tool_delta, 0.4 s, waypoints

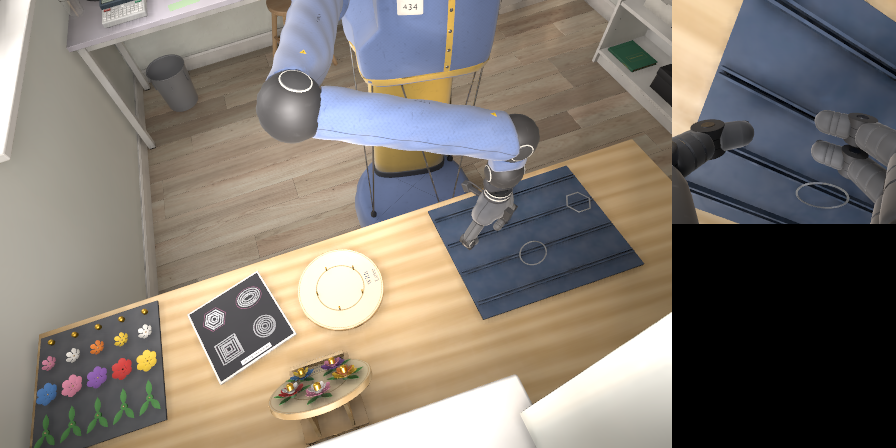R 255 1012 573, -1 100 1, 75 0 66, 53, tips 0 -38 162, 15 37 164, -15 37 164. Base. Camera 1848, -11 84 53, 99 13 0

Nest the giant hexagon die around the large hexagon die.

R449642503500499496499t500500500i500499500m500500500 B500500500
